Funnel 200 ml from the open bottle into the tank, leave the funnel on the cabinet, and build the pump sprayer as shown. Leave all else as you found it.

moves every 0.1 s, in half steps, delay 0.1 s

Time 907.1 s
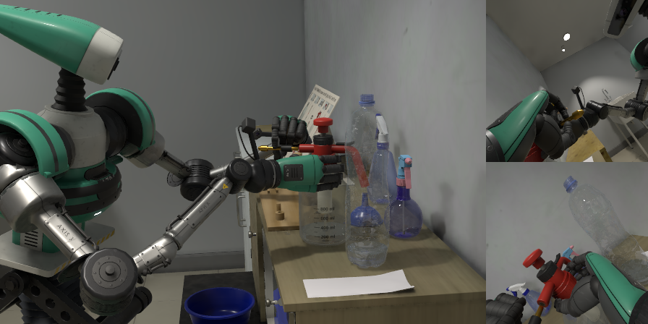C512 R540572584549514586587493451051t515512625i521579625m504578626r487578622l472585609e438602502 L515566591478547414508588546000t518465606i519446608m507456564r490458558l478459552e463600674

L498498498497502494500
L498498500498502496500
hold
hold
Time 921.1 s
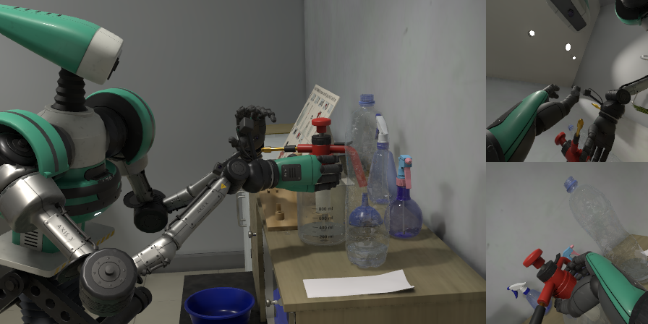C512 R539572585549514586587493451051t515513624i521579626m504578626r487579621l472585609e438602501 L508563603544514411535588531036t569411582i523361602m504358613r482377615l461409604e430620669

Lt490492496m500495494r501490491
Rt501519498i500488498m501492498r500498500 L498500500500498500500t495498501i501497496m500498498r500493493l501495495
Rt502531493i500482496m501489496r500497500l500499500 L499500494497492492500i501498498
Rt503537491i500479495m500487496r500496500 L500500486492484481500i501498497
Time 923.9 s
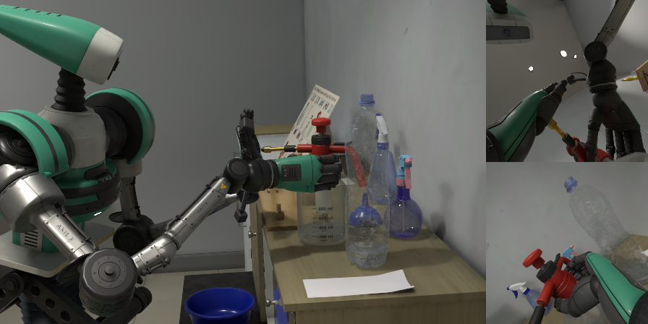C512 R539572585549514586587493451050t515513625i521578625m505577625r488577622l473583609e438602501 L518563586576464446562567541030t555396574i527357597m504347602r482355597l460377585e423628641

L513500495
R498498500500500500500 L508498497
L504498498
L504500498
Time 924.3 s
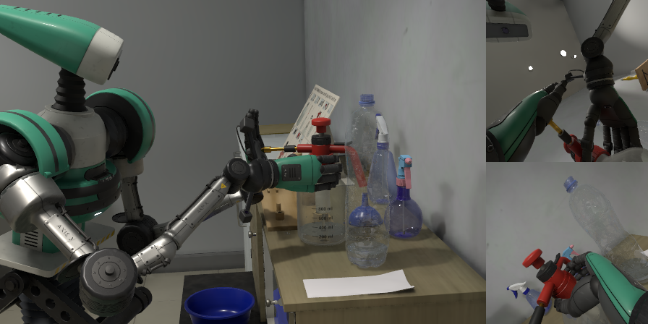C512 R539572585549514586587493451050t515512625i521578625m505577625r488577622l473583609e438602501 L520563585576464446562567541030t555396574i527357597m504347602r482355597l460377585e426628640

L504500498
L504500498
L504498498
hold
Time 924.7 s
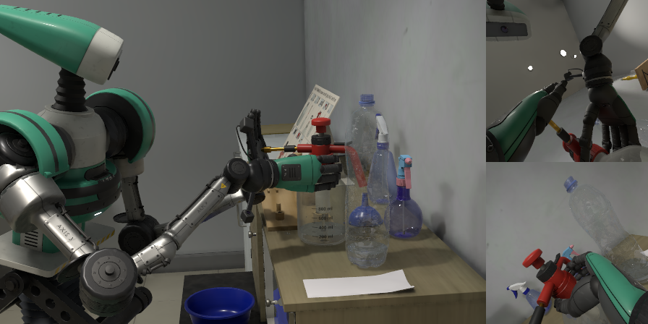C512 R539572585549514586587493451050t515512625i521578625m505577625r488577622l473583609e438602501 L521563585576464446562567541030t555396574i527357597m504347602r482355597l460377585e427628639

hold
hold
hold
hold
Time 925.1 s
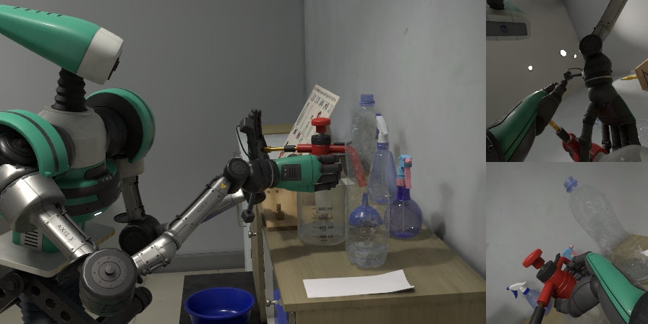C512 R539572585549514586587493451050t515512625i521578625m505577625r488577622l473583609e438602501 L521563585576464446562567541030t555396574i527357597m504347602r482355597l460377585e427628639

L500500500
hold
L502500498
L502498498
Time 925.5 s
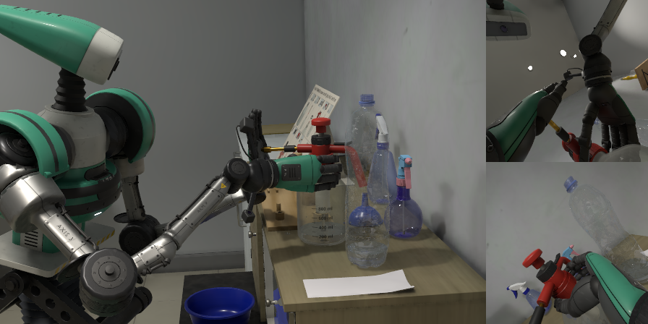C512 R539572585549514586587493451050t515512625i521578625m505577625r488577622l473583609e438602501 L522563585576464446562567541030t555396574i527357597m504347602r482355597l460377585e427628639

L502498498
hold
L502500500
hold
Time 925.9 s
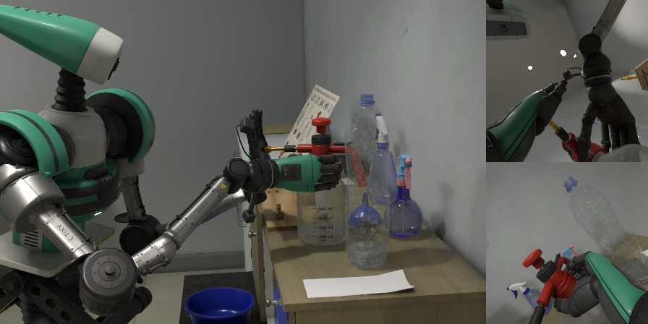C512 R539572585549514586587493451050t515512625i521578625m505577625r488577622l473583609e438602501 L522563585576464446562567541030t555396574i527357597m504347602r482355597l460377585e428628639

hold
hold
hold
L502498498
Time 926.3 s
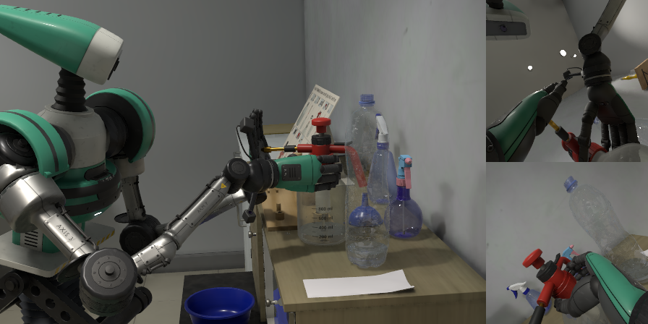C512 R539572585549514586587493451050t515512625i521578625m505577625r488577622l473583609e438602501 L522563585576464446561567541030t555396574i527357597m504347602r482355597l460377585e428628639

hold
L504500498
L504500498
hold
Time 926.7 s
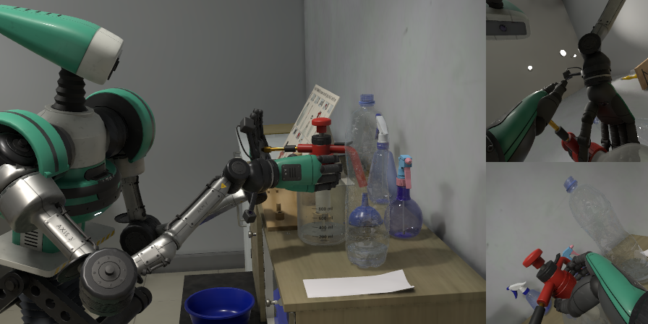C512 R539572585549514586587493451050t515513625i521578625m505578625r488577622l473583609e438602501 L522563585576464446561567541030t555396574i527357597m504347602r482355597l460377585e428628639

L504498497
hold
Rt501528495i499484497m500490497 L504500498
hold
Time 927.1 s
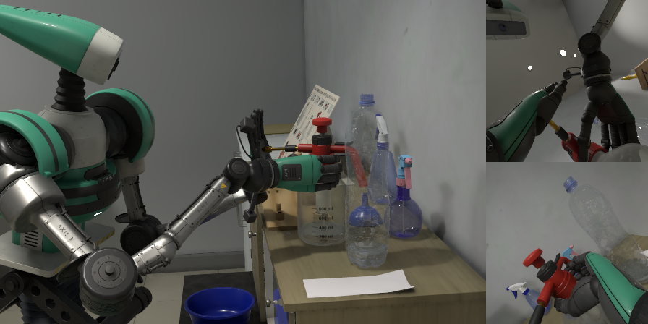C512 R539572584549514586587493451050t515513625i521578625m505578626r488578622l473583609e438602501 L522563584576464446561567541030t555396574i527357597m504347602r482355597l460377585e428628639

hold
hold
R496500502t501529494i500482497m500489497r500496499 L504498498
L504496500
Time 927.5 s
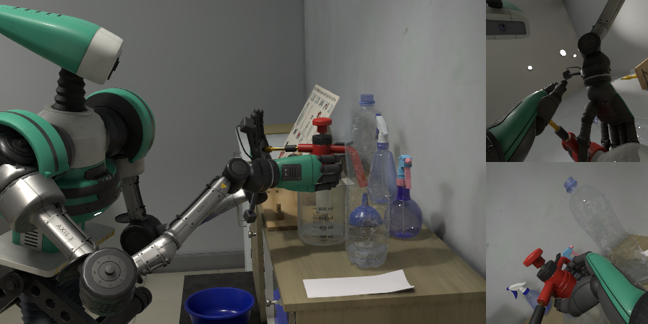C512 R539572584549514586587493451050t515513625i521579625m505578625r488578622l473583609e438602501 L523563585576464446561567541030t555396574i527357597m504347602r482355597l460377585e428628639

L504496500
L504496500
L504496500
R496500503 L504494500
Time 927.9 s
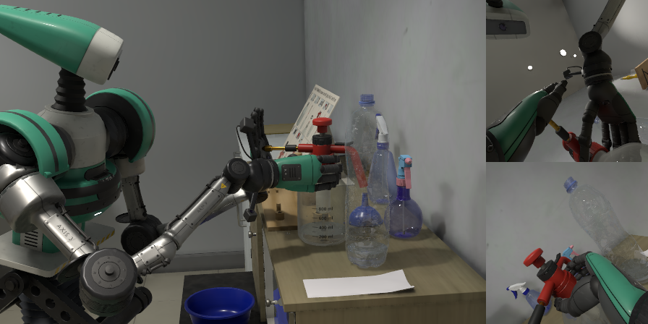C512 R539572584550514586587493451050t515514625i521579625m504578625r488578622l473583609e438602501 L523562585576464446561567541030t555396574i527357597m504347602r482355597l460377585e428628639

hold
hold
hold
R494500501
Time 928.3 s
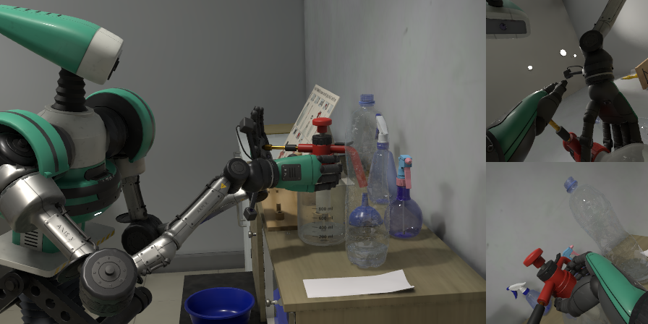C512 R539572585550514586587493451050t515514625i521579625m504578625r488578622l473583609e438602501 L523562585576464446561567541030t555396574i527357597m504347602r482355597l460377585e429627639

L504500498
R494500503
L506498499
R492498503t501527494r500496500
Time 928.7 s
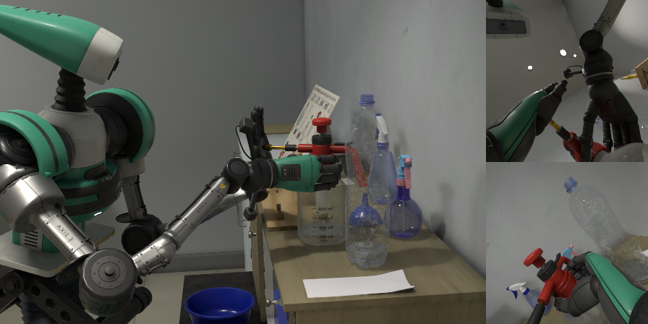C512 R539572585550514586587493451050t515514625i521579626m504579625r488578622l473583609e438602501 L523562585576464446561567541030t555396574i527357597m504347602r482355597l460377585e429627639

R492498503 L506500497
L506500497
hold
R493500505
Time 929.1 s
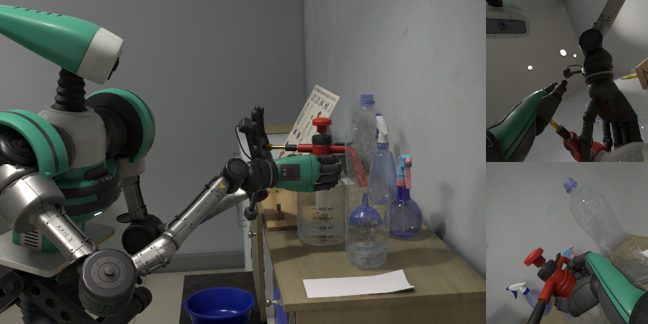C512 R538572584550514586587493451050t515515624i521580626m504579626r488579622l473583609e438602501 L523561585576464446561567541030t555396574i527357597m504347602r482355597l460377585e429627639

Rt500525495i500480496m500487497r500495499
hold
hold
R491500505 L506500497
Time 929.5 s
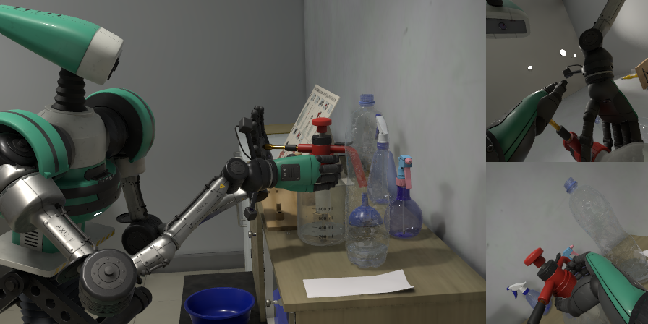C512 R538572585550514586587493451050t515515624i521580626m504579626r488579622l473583609e438602501 L523561585576464446561567541030t555396574i527357597m504347602r482355597l460377585e429627639

L508500497
R489500505 L509500495
R489500507 L511500495
R487500507 L511500495
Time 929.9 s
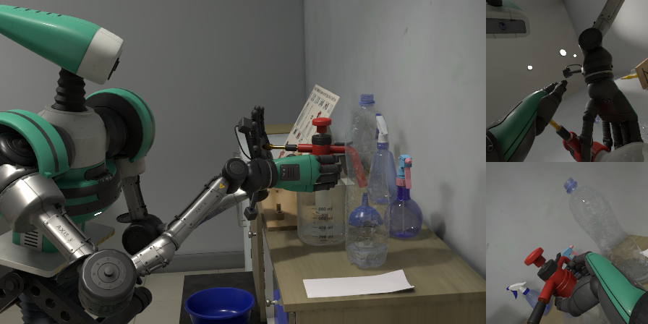C512 R538572584550514585587493451050t515516624i521581625m504580626r488580622l472584609e438602501 L523561585576464446561567541030t555396574i527357597m504347602r482355597l460377585e429627639

Rt500525495i500478496m501485496r500495499l500499500 L511500495
L511500495
Rt499526494i500477496m501484496
hold
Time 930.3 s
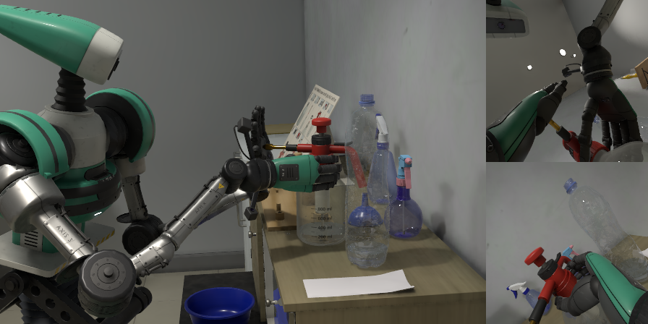C512 R538572585550514586587493451050t515516625i521581625m505580626r488580622l473583609e437602501 L524561584576464446561567541030t555396574i527357597m504347602r482355597l460377585e429627639

hold
hold
R489498507 L508498497
hold
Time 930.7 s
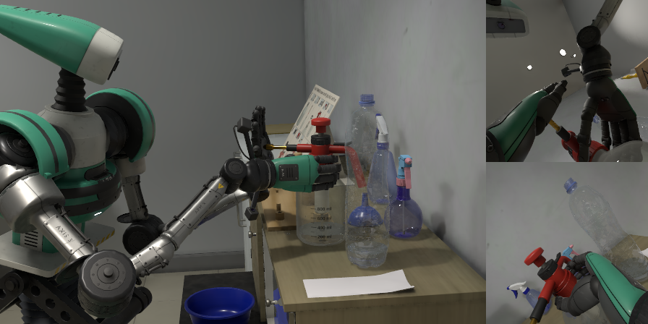C512 R538572585550514586587493451050t515516625i521581625m505580626r488580622l473583609e437602501 L524561584576464446561567541030t555396574i527357597m504347602r482355597l460377585e430627639

R487500508 L510500497
R487500508 L511500495
R485500510t502528493m500486497r500496500 L513500495
hold
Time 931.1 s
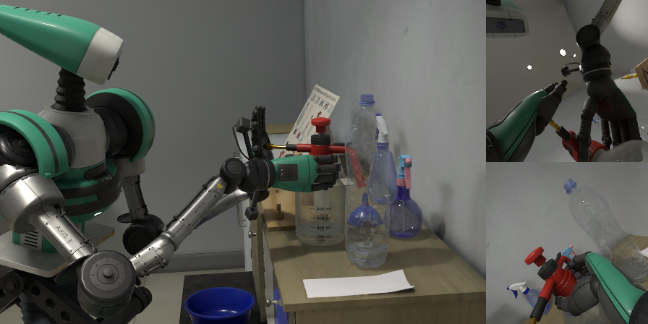C512 R537572585550514585586493450050t515517625i521582625m505581626r488580622l473584609e437603501 L524561584576464446561567541030t555396574i527357597m504347602r482355597l460377585e430627638

R485498510
Rt501528493i499475496m500484497r500496499l500498500 L513500495
hold
Rt501528492
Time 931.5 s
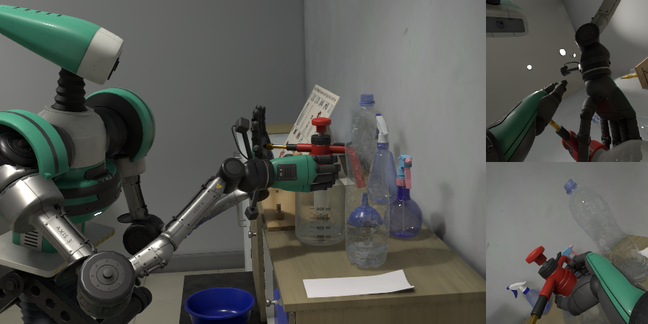C512 R537572585550514585586493450050t516519624i521584626m504583626r488582622l473584609e437603501 L524561584576464446561567541030t555396574i527357597m504347602r482355597l460377585e430627638

Rl500497501 L512500497
hold
hold
R491500509i500473496l499499500 L508502499
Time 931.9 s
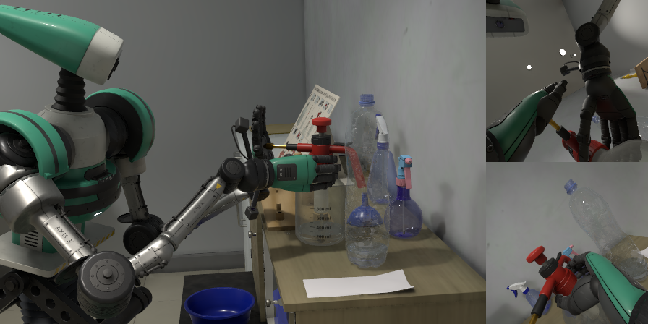C512 R537572585551514585586492450050t516519624i521585626m504583626r488582621l473584609e437603501 L524561584576464446561568542030t555396574i527357597m504347602r482355597l460377585e430627639

R495500507 L504502498e507498505
R500500504 L502500500
R502500502 L500500500
R504500500i500476496l500498500 L496502502
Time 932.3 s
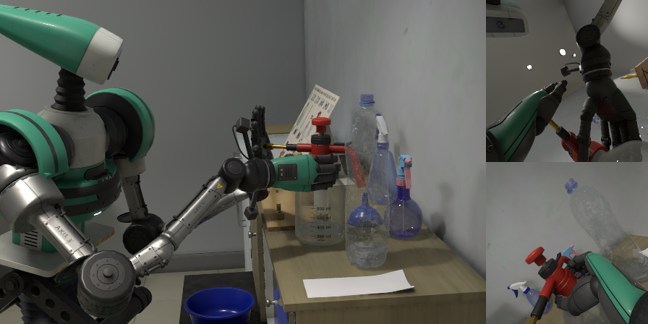C512 R537572585550514586587493451050t516518624i521583626m504582626r488581621l473584609e437603502 L523561584576464446561568541030t555396574i527357597m504347602r482355597l460377585e430627640

R506500499t502528493i500478496m500487497 L494500501
R508500499t502527494i500481497r500498500 L492500503
R508500497t502526494i500483497m500490498l499499500 L491500505
Rt501525495 L487500505
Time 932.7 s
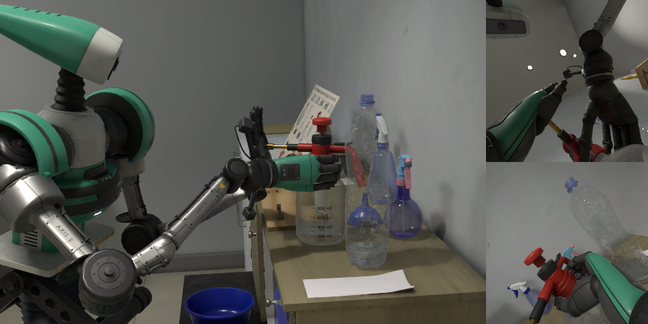C512 R538571585549514586587493451050t516515624i521580626m504579626r488579621l473582609e438602502 L522561585576464446561567541030t555396574i527357597m504347602r482355597l460377585e429627640

R502500498t501524495i500484498m500491498l499499500 L485498504
Ri500485498l500499500 L477500507
Rt501524495 L468500512
Rl500499500 L464500516502504502500
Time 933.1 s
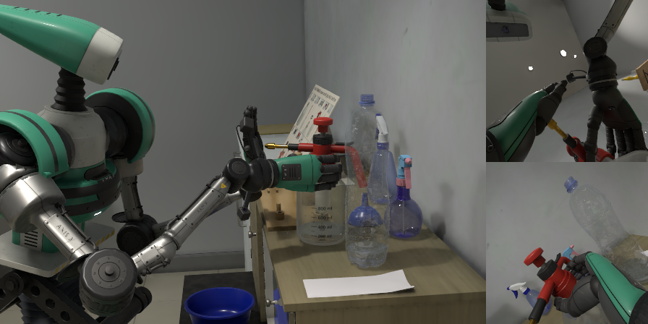C512 R539571585549514586587493451050t516514624i521580626m504579626r488579621l473581609e438602502 L518561586576464446561567541030t555396574i527357597m504347602r482355597l460377585e425628640

Rt501526495i500484498 L465500520505510509500
Rt501527494r500499500l500498500 L472502529508516515500e486492565
L478502536512522522500
L484502536515526524500
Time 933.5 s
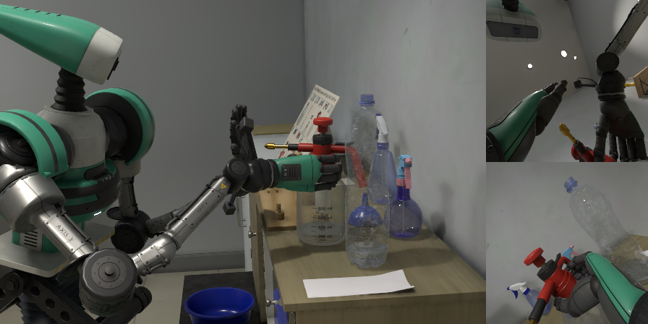C512 R539571585549514586587493451050t516514624i521580626m504579626r488579621l473581609e438602502 L512562590574470440560570539030t555396574i527357597m504347602r482355597l460377585e420627648

L488500535515526526500
L494500532515526526500
L496498530515526526500
L501498528515526526500
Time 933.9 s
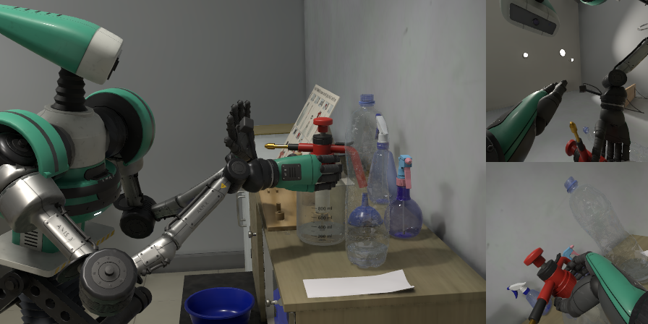C512 R539571585549514586587493451050t516514624i521580626m504579626r488579621l473581609e438602502 L509563597564493423552577536030t555396574i527357597m504347602r482355597l460377585e422622665

L501498528515524526500
L501498526515524526500e531458560
L501498526515524524500
L503498525514524522500e532468534
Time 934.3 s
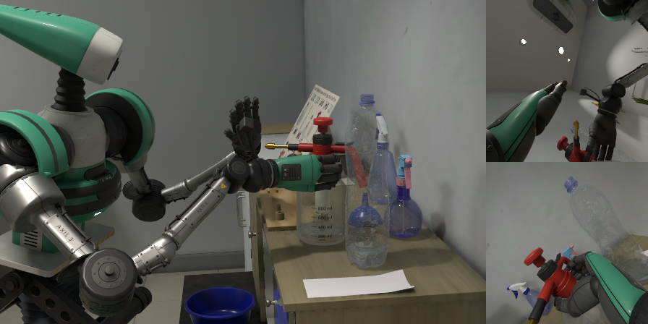C512 R539571585549514586587493451050t516514624i521580626m504579626r488579621l473581609e438602502 L508563602548513413543583536030t555396574i527357597m504347602r482355597l460377585e428614678

Rt502526495 L504498521512520520500e529482514
L501498512507512513500e518492502
Le506498501
hold
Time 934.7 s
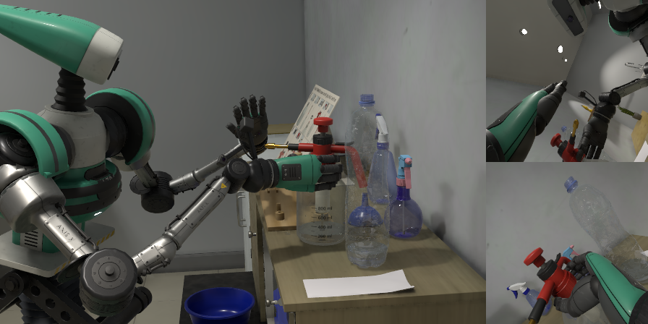C512 R539571585549514586587493451050t517514624i521580626m504579626r488579621l473581609e438602502 L508564606536523410538585537030t555396574i527357597m504347602r482355597l460377585e433610682

hold
Rt501528494m501492499r499499500l500498500
hold
hold
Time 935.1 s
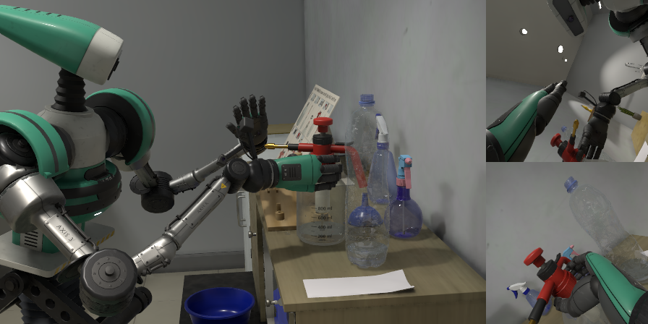C512 R539571585549514586587493451050t516514624i521580626m504579626r488579621l473580609e438602502 L508564606536523410538585537030t555396574i527357597m504347602r482355597l460377585e433610683

Lt511508504i499505505m500502502r500502502
Lt523533521i499515515m501513512r500521515l500508508
Lt515563538i498524520m502526518r504572519l505541519
Lt481586546i498531521m502539520r507599486l515575502
